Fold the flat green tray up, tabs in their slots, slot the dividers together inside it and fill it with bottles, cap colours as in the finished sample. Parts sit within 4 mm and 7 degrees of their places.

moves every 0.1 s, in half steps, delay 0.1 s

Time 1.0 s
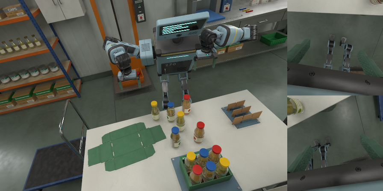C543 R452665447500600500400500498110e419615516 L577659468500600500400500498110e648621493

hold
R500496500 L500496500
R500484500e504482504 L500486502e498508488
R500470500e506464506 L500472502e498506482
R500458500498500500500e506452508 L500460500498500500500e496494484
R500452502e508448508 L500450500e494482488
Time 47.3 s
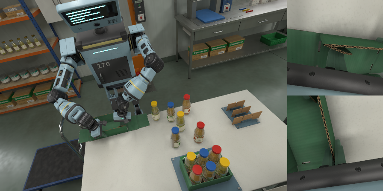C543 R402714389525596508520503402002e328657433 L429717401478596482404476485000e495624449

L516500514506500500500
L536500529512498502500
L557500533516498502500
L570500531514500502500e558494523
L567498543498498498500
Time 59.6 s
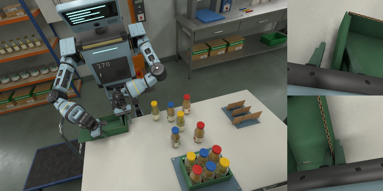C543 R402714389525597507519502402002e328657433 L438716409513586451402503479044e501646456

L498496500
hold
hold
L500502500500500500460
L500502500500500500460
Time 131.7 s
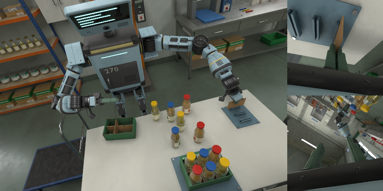C543 R440640397599512506487572569052e328669431 L623702426542590510480498598002e571624486

L468460496498504510500
L446446491492506518500
L430432489490510524500
L422424489490512526500
L422424487490510528500
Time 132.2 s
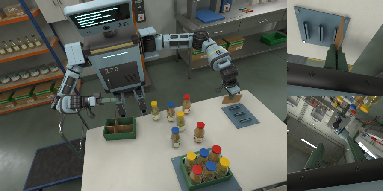C543 R440640397599512506487572569052e328669431 L610688424529596502486502599002e573620494

L422424487490510528500
L420424487488512528500e502482526
L420426487488512526500
L418430487488510526500
L412444487488510528500
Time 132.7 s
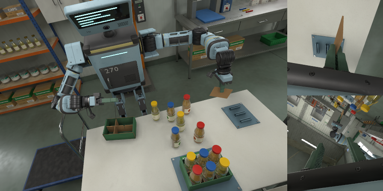C543 R440640397599512506487572569052e328669431 L588668420505599489494511599002e574616502

L406456485486512528500
L398474484486512526500
L392486484486510526500
L390494484486510526500
L388496482486510526500
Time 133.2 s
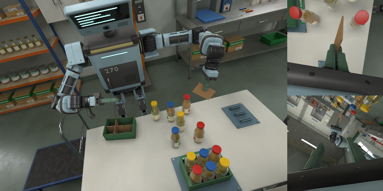C543 R440640397599512506487572569052e328669431 L561659416479595477500524597002e574616505

L388498482484510526500
L388498482484510526500
L390496484484510526500
L390496484484510526500e500496488
L390496482482510526500
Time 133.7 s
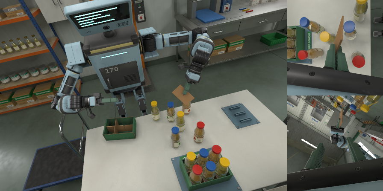C543 R440640397599512506487572569052e328669431 L531658411456583467502538592002e574617504

L390494482482508526500
L390494484482508524500
L390494484482508524500
L392494482482508524500
L392494482480508524500e493502452
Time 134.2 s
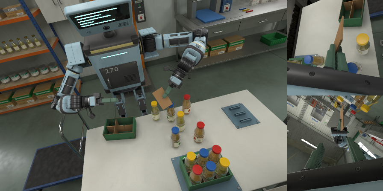C543 R440640397599512506487572568052e328669431 L501657406436565459499553585002e574617498

L390494484480508524500e491502446
R498500500498500500500 L392494484480508524500e487508440
L392494484480506524500e481512432
L396494484482506524500e477510428
L416496489486504520500
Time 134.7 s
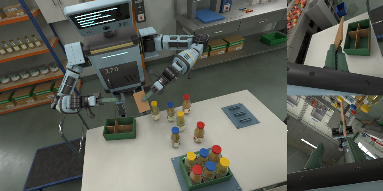C543 R440640397599512506487572568052e328669431 L472655402421541454491567574002e570619482

L442496491488502514500
L470498496
R502500502
hold
L502500500
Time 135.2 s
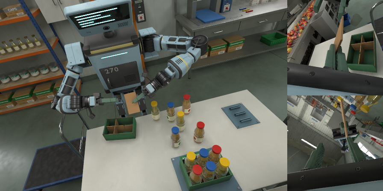C543 R440640397599512506487572568052e328669431 L461655400417531453487571569002e566617471

hold
hold
R508508508500500500497
R518518516502498500487
R530528526
R539532533502498500492
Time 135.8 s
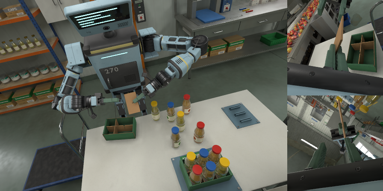C543 R442642399599512507487572568039e328670431 L461655400418531453487571569002e566617471

R548526527
R550516517500498500496
R540508507
R526504502
R512502500
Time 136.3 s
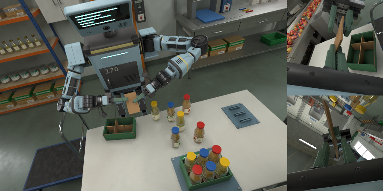C543 R453648404599512509486571569027e336674431 L461655400418531453487571569002e566617471

R504500500
hold
R500500500500500500472
hold
hold
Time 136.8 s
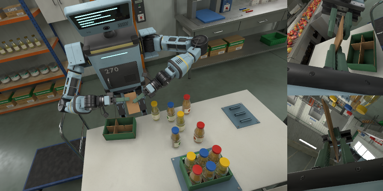C543 R455648404599512508486571569016e338675430 L461655400418531453487571569002e566617471

hold
hold
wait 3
L500500500500502500528
hold
hold
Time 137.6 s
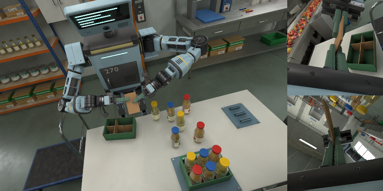C543 R455648404599512508486571569002e337675430 L461654400417531453487571569009e566618471

hold
hold
hold
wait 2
R492500500 L508500500
R476500500 L524500498
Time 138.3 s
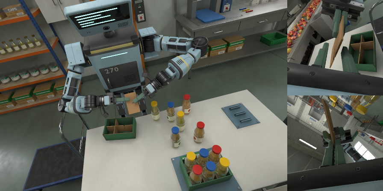C543 R455648404599512508486571569002e337675430 L461655400417531454488571570030e566620472

R472504500498502504500 L536500499498498500500
R484508500492502508500 L540498501
R492516502484500514500 L536500499504498500500
R492522500478498522500 L528504494512496500500
R490526498476498526500 L522506490520494500503
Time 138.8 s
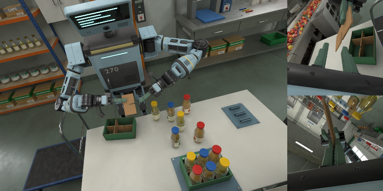C543 R450651405598520506480576563002e333672431 L470655400418532453486569571030e569627480

R488528500474498528500 L528508486528490500500
R488528500474498528500 L536510485532486498500
R490528500476496528500 L540510485534486499500e500470498
R490528500476494528500 L540512483534484499504e500472498
R488526500476492528500 L538512483534484499500
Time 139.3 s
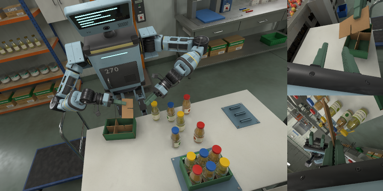C543 R447658404589545501459581543002e331665426 L479657396423545455478548585037e570622481

R486526500476492530500 L536512485534482497500
R486528500478490530500 L538510485532480496500
R488526500478490528500 L538510483530480496504
R488526500480490528500 L538510485530480498500
R486526502480488530500 L538510485530478498500
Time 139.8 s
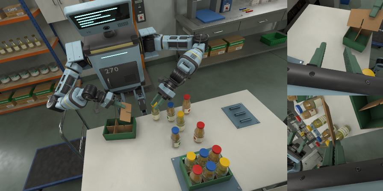C543 R444666404574567495436574521002e332659421 L490660392432560457462522590041e569617479

R486526502482486530500 L540510483530478496500
R486524500482486530500 L540510483530478496504
R486524500482486532500 L538510485528476496500
R486524500484484532500 L538510487528474494500e492476486
R486524500486484530500 L540508485526474494500
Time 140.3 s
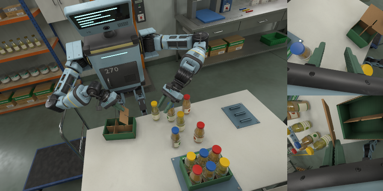C543 R440672404554584490416554500002e337653415 L501663388443573462443498582045e568614477

R484524500486484530500 L540508485526474494504
R484526502488484532500 L540510485526474494500
R486522500490482532500 L540508483524472494500
R484522500490482532500e528476482 L540510485522472494500
R484522500492482532500e528476482 L538510485522472494504
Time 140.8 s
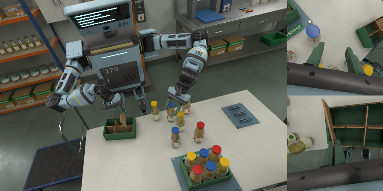C543 R436679404530594486406527480002e344648410 L512665384456584468424484563049e566609472

R484522502492482532500 L538508485522470494500
R486520502494484528500 L540510485520470492500
R490514500496486522500 L542508485518468492500
R494508500498492514500 L540508487518468492504e486482482
L538508487518468490500
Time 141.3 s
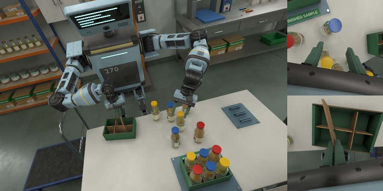C543 R432684404508598482406501466002e352643407 L523667380470592474408480535057e563606467

L538506485518468490500
L540508485516468490500
L542510485514468490504
L540508485514468490500
L540508485512466490500
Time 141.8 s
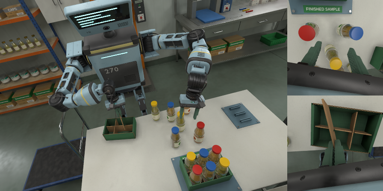C543 R432684404507598482406500466002e353643407 L534669376485597482401485502061e558603461

L540508485512466488500
L540508487512466488504e474490472
L540508485510466488500
L536504487506470488500
L528506490504478490500
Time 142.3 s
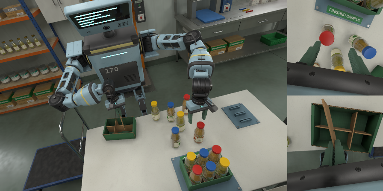C543 R432684404507598482406500466002e353643407 L545671372500599490405497470065e552601454

L518502494504486494500
R500500500
hold
hold
R500510502
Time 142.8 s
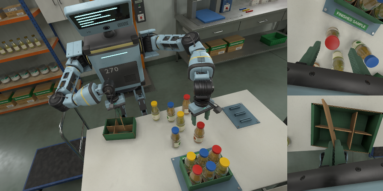C543 R432684404507598482406500466002e353643407 L548672371505600492408501462065e550602451

R502520502
R502526502500506500500
R504528504500514500500
R508522504500524500500
R510516502500532500500
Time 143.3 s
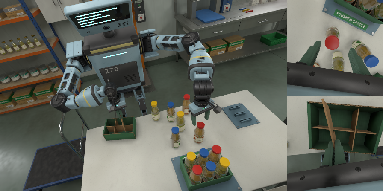C543 R433690405505598482404500473002e353646408 L548672371505600492408501462065e550602451

R508512502500536500500
R506516502500534500500
R506528500500524500500
R502540500500512500500
R500536502
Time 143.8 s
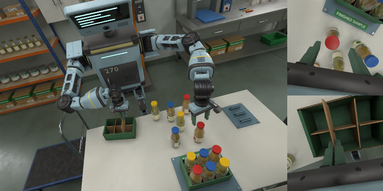C543 R435696405500598481400500500002e358651409 L548672371505600492408501462065e550602451

R500528502e496508502
R500514500
hold
hold
R500500500
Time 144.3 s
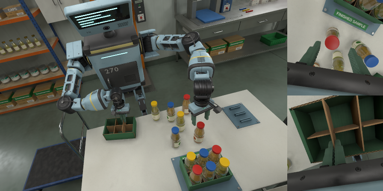C543 R435701405500598481400500500002e358653410 L548672371505600492408501462065e550602451

R500502500 L502504500500500500497
R500506500 L504518502
R500512500 L508536506500502500494
R500520500 L508548504
R500526500 L506548502
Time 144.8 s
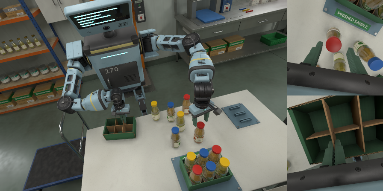C543 R435703405500598481400500500002e358654410 L549677372505600492407501463056e551604451

R500524500 L504536498e496510496
R500516500 L502524498
R500508500
L500506500500500500497
L500500500
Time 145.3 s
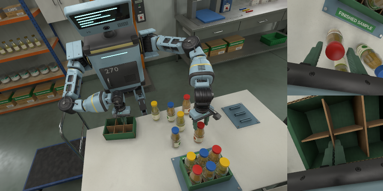C543 R435707405500598481400500500002e358656411 L550684372505600492407501463056e550607450

L500500500500500500460
L500500500500500500460
L500500500500500500460
hold
R500500500500500500514
hold
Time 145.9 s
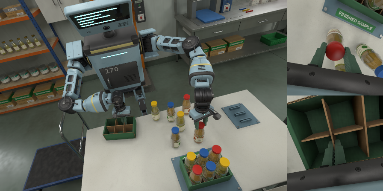C543 R435707405500598481400500500002e358656411 L550684371505600492407501463039e550607450

hold
hold
R500496500
R500476502
R500456504
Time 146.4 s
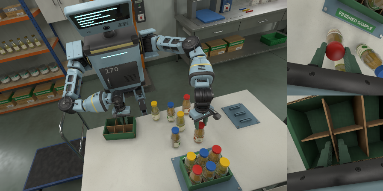C543 R435706405500598481400500500016e358656411 L550684371505600492407501463039e550607450

R500448504
R502452504
R500470504
hold
R500500500
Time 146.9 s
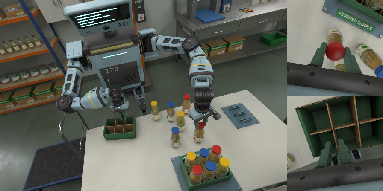C543 R435695406500598481400500500016e358652409 L550684371505600492407501463039e550607450

hold
hold
hold
R482492500500500500503 L500488500
R460480497502500500509e458484499 L498474502500502500500
R432468495e432474503 L490456502498504500500
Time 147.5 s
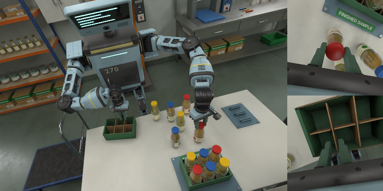C543 R434695406500598481400500500019e357652409 L550684372505600492407501463039e550607450

R412460497504502498506e414472509 L482446502500506500500
R404456497 L472424504500508498500
R404456495504502500507 L464406505500512498500
R406454495 L464392505500514500500e492448512
R406458497504500502506 L464398507500512502500e488450508
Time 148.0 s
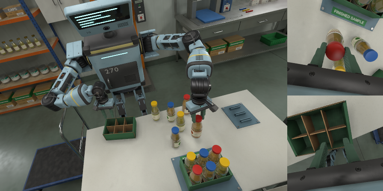C543 R411684405501599483400501501038e335644412 L544666372505600492405502469039e550599453

R404458495504500500500 L460400505500512500500e486456506
R404456495504502500506 L456406505500514500500e482458502
R404456495504502500500 L446422507500516500500
R406456495504500500507 L434440511500516500500
R406456495504500500500 L418464513500516500500
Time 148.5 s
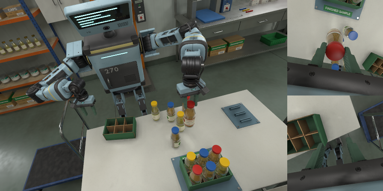C543 R385672404501599486400501502050e311634425 L533641374503600492402501482039e546587454

R408456495504502502503 L406480515500518500500
R426466495 L398492514502520500500e472480488
R448476497502500500500 L394496514502520500500e464478481
R472488498 L394498514500518500500e464484479
L394498516500518500500e462488477
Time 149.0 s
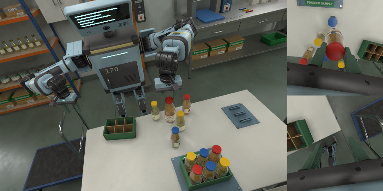C543 R364662403501599489400501502060e296626441 L507636377502600492400502499039e540582451

L394496516500520500500e456484477
L394500516502520500500e450488473
L394498514500520500500e448488475
L394496516500520500500e444490475
L394500516500518500500e440494473
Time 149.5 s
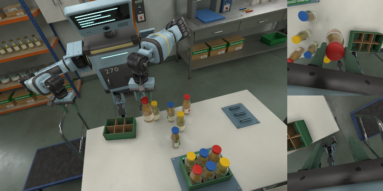C543 R363662402501599489400501502060e296626442 L478636381500600492401502517039e527578445

L394498514500518500500e434496473
L394500514500520500500e432498475
L396498514500520500500e430498479
L398508514500518500500e428504479
L400518514500518500500e428510481
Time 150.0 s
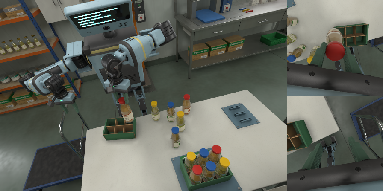C543 R363662402501599490400501502060e296626442 L449637385499600492406502535039e509578438

L406534515500518500500e430518481
L412544513500516502500e434524481
L414556513500516502500e432530481
L418558511500514500500e432534485
L434546509498512500500e444530489
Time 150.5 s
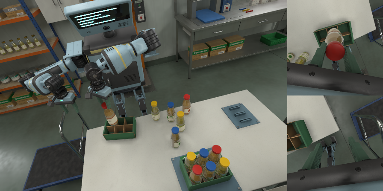C543 R363662403501599490400501502060e296626442 L423647388497600493413501549039e490583432

L454532507498508500500e460522493
L478518506500504500500e480510498
hold
hold
hold
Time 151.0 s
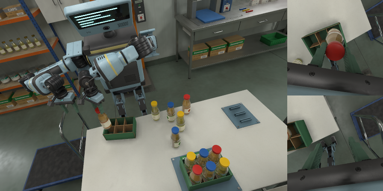C543 R363662402501599490400501502060e296626442 L412655390497600492416502555039e481588431

L498512500
L498528500500502500500
L498536500
L500534500
L500534502
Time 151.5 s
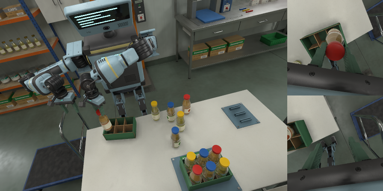C543 R363662402501599490400501502060e296626442 L412661390497600492417502556039e481591430

L500530500
L500522500
L502514500
hold
L500500500
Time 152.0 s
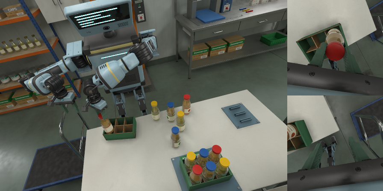C543 R363662402501599489400501502060e296626442 L412668390497600492417502556039e481595428

hold
L500498502
hold
L500498500
L500510498e496502500
L500528498e494510498
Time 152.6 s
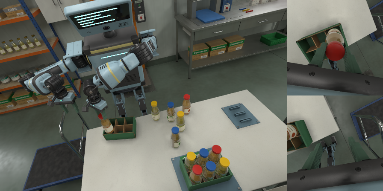C543 R363662402501599489400501502060e296626442 L412669390497600492417502556039e481595428

L498546498e492524494
L498556498e490532492
L500548498e492526494
L500530498e494516498
L500514500e498508498
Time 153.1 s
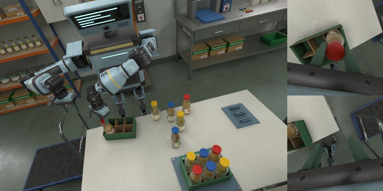C543 R363662402501599490400501502060e296626442 L412681389497600492417502556039e479601427

L498504502500500500512e500502500
hold
hold
hold
L502500500
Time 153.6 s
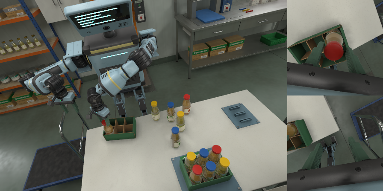C543 R363662403501599489400501502060e296626442 L412683389497600492417502556051e478602427

L502490500
L500480500
L500464500
L500456500
L500460500
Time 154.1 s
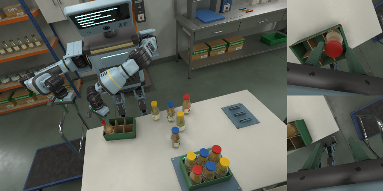C543 R363662403501599490400501502060e296626442 L412679389497600492417502556051e479600427

L504474500
L522488494500496500500e516484502
L544494489500490500503
L572498483500484500500
L594500479500480500503
